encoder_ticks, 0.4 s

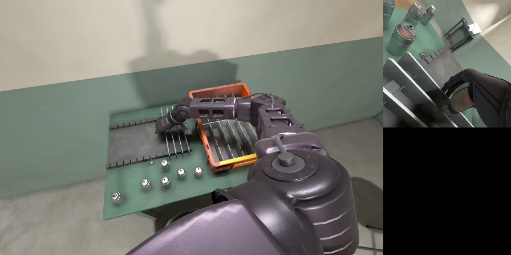R joints 45 49 -72 93 73 -38 -39, 490 -147 55, 20 -7 -98, 33 94 0, 14, tips 12 26 105, 20 53 106, 5 53 106, -8 34 55, -18 33 50. Torso joints 772. Base. Head -33 56. Camera 111 -42 661, 47 -30 -83, -55 -84 0
2566,2609,1233,3103,2883,1617,1602,14,12,26,105,20,53,106,5,53,106,-8,34,55,-18,33,50,772,0,0,2048,1671,2684

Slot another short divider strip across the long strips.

2566,2609,1233,3104,2881,1617,1603,0,12,34,105,19,45,106,5,46,106,-8,34,55,-18,33,50,772,0,0,2048,1673,2684
